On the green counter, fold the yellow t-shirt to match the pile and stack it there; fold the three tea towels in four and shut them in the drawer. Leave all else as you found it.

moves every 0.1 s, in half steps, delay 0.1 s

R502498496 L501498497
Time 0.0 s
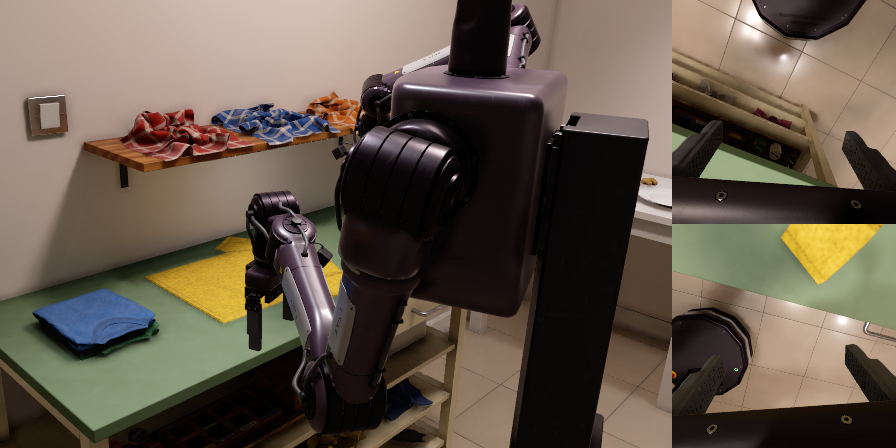C520 R525627609500600500539500592110e585520584 L479644511500600500461500408110e509621432

hold
Le483498499
Le472496497
Le474496498
hold
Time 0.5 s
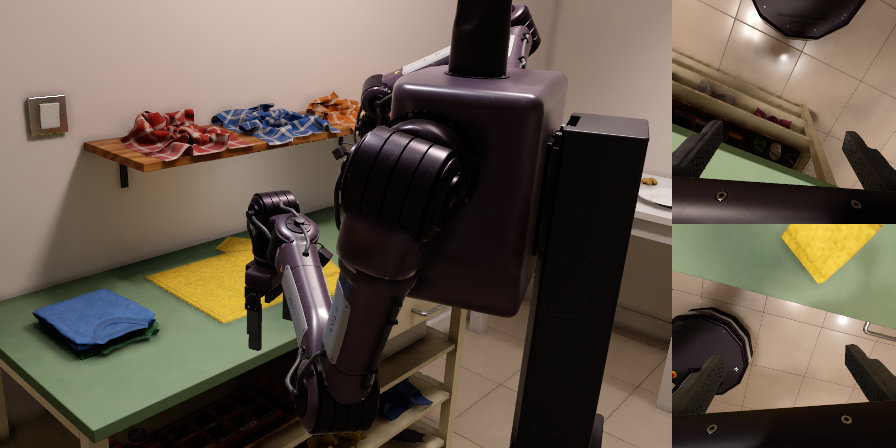C520 R525628609500600500539500592110e585520584 L479644511500600500461500408110e506621431

hold
hold
B500499499
B502495496
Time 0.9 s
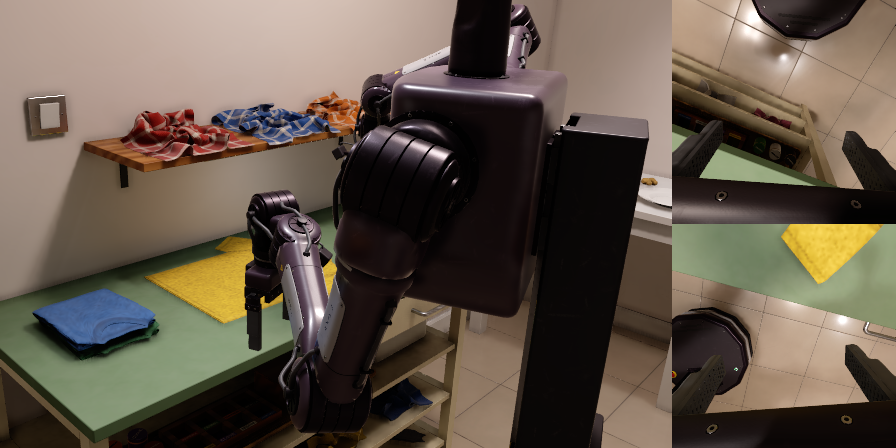C520 R525627609500600500539500592110e585520584 L479644511500600500461500408110e504620431

R502498499 B504487492
B507478486
B509470481
B511464477
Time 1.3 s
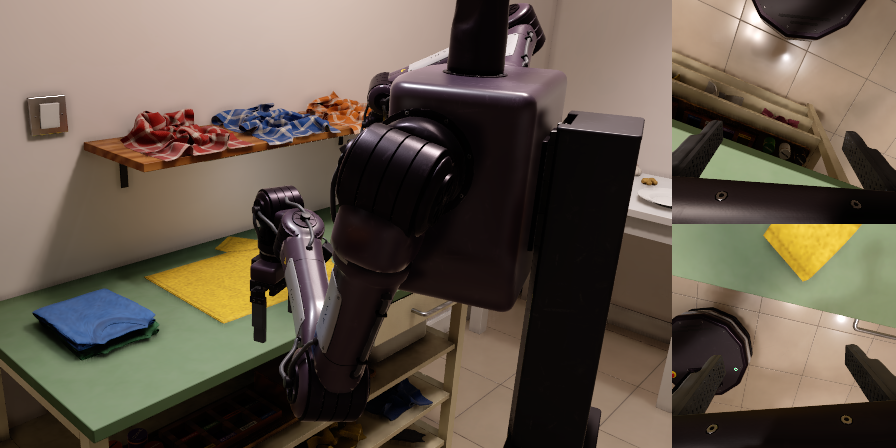C520 R530627617500600500542500591110e588520589 L482644520500600500458500409110e504620438

B513458473
B514453470
B515450467
B516448465
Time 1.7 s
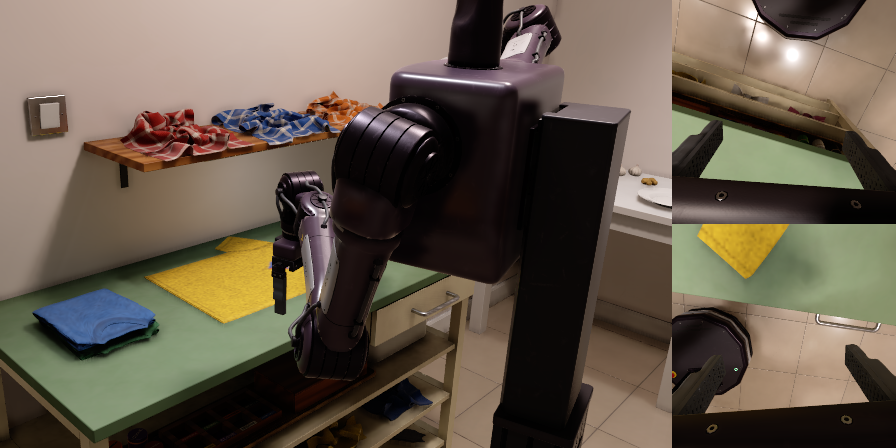C520 R547627639500600500550500587110e601520605 L490644547500600500450500413110e505620461

B516446465
B516446466
B515448466
B514451468
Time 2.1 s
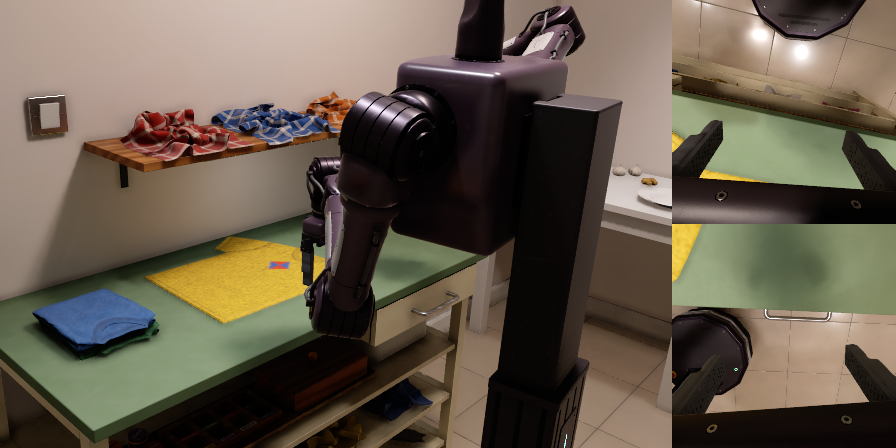C520 R569628664500600500559500581110e620520624 L503644579500600500441500419110e508620491

B514455471
B512460474
B510467478
B508474483
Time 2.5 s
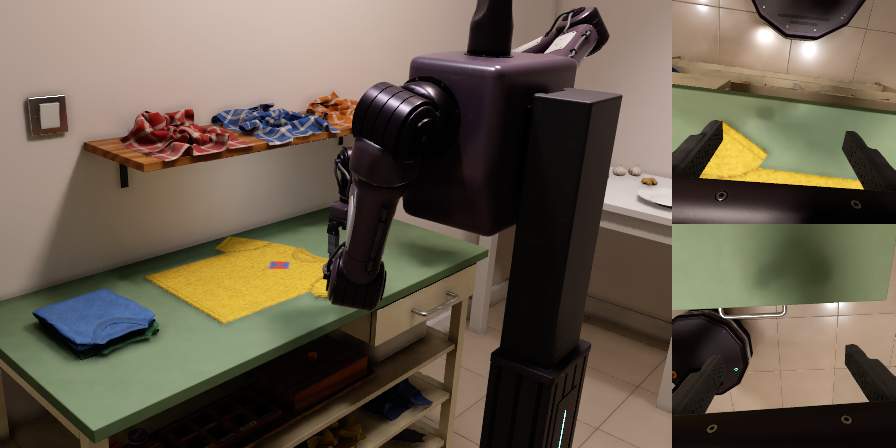C520 R590628682500600500566500575110e637520638 L516644603500600500434500424110e514620516

B506481487
B504489493
hold
hold
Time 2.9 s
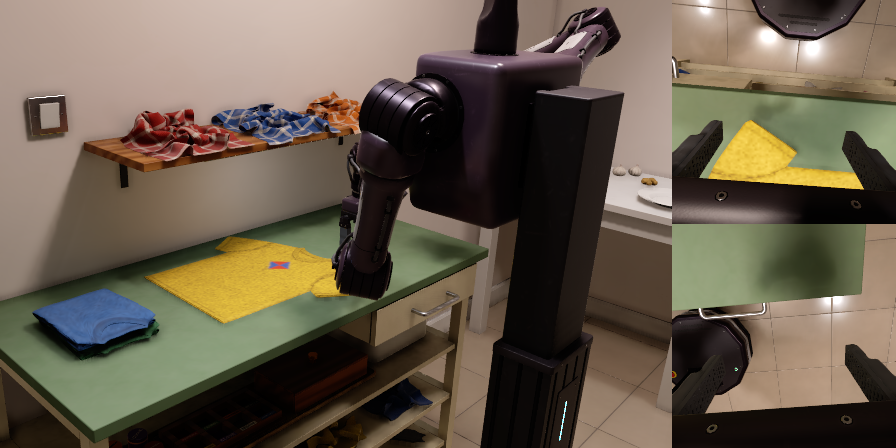C520 R598628689500600500568500573110e645520644 L522644612500600500432500427110e517621527

hold
hold
hold
L503500501
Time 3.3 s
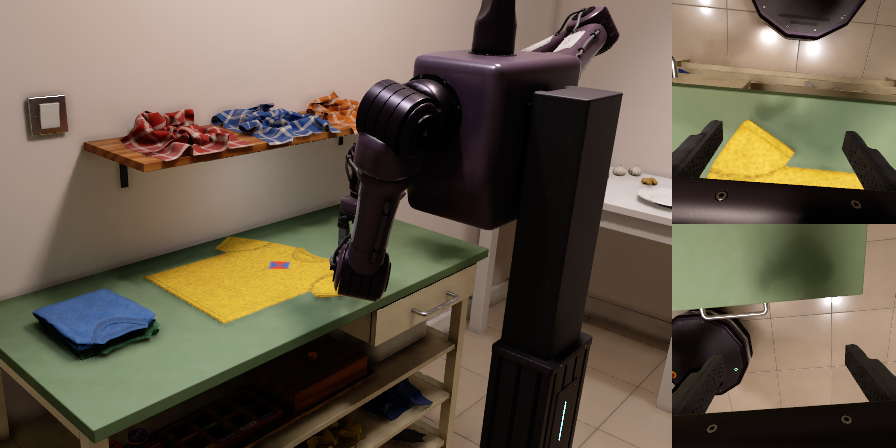C520 R597627688500600500568500573110e645520644 L521644611500600500432500427110e517620527

hold
hold
hold
hold
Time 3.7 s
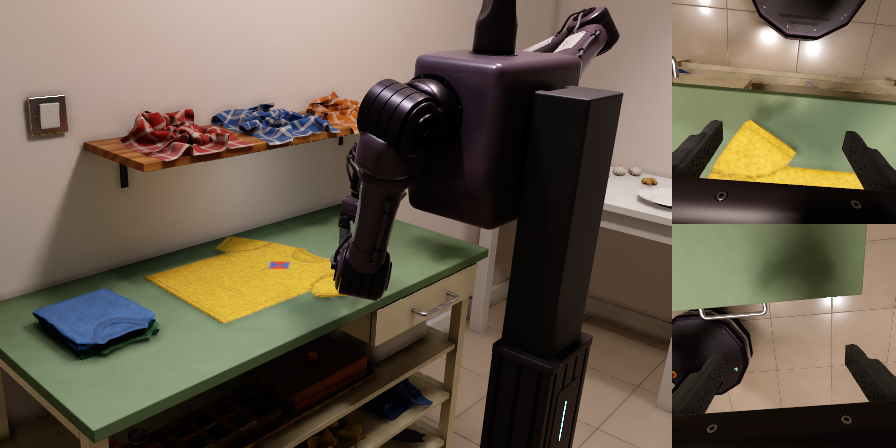C520 R598628688500600500568500573110e645520644 L521644611500600500432500427110e517620527

hold
L498500504502502503500
L491500515507508510500
L480502528511514517500
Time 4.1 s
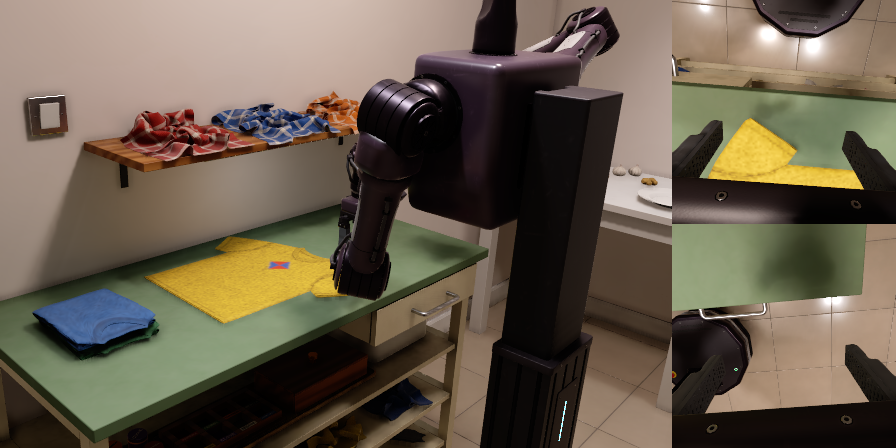C520 R598627688500600500568500573110e645520644 L521644612498600501431499427110e517620527

L474502541513520523500
L469502554517528530500
L467502567522536533500
L467502577524542537500
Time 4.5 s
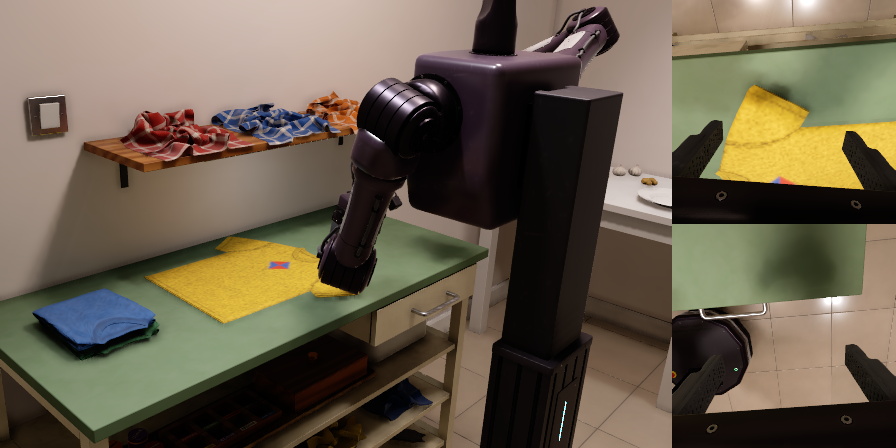C520 R598627688500600500568500573110e645520644 L515645623480597514420492441110e511618530

L470502582524548540500
L474504584522554541500
L478510584520562537500e441464522
L481520573514566536500e433456522
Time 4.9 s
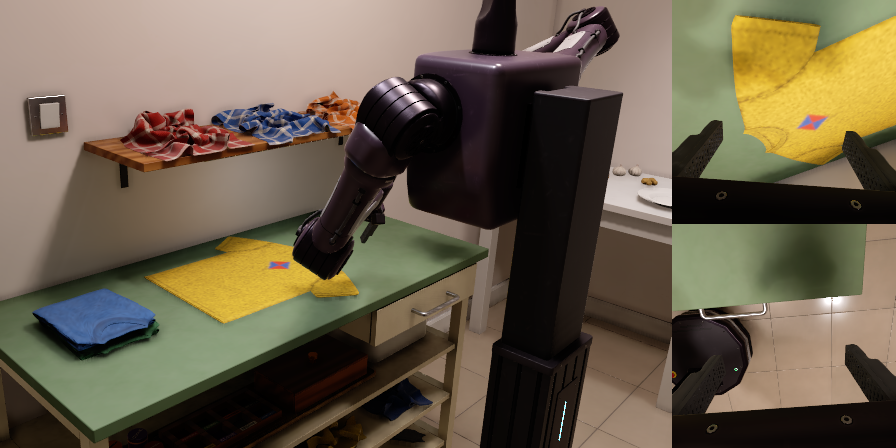C520 R598627688500600500568500573110e645520644 L509646642463584540408473472110e500613534

L480534556506568532500e434452520
L473548539499568527500e436446518
L459558515488566522500e436440516
L442566488479560516500e438436512
